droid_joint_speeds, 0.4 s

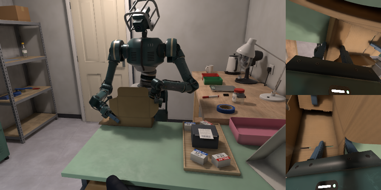R joints 15 13 -11 82 71 -75 81, 485 -87 869, 19 83 -52, 93 1 36, 61. L joints 34 27 -46 101 51 -95 52, 427 105 891, 1 -21 -98, 4 -98 21, 45. Torso joints 484. Base. Camera 1532 297 1393, -93 -20 -31, -20 98 -3

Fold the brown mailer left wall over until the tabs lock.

[0.00, 0.00, 0.00, 0.01, 0.00, 0.00, 0.01, 0.44, 0.12, -0.16, -0.28, -0.20, -0.32, -0.20, 0.12, 0.67, 0.000, 0.000, 0.000, 0.000]
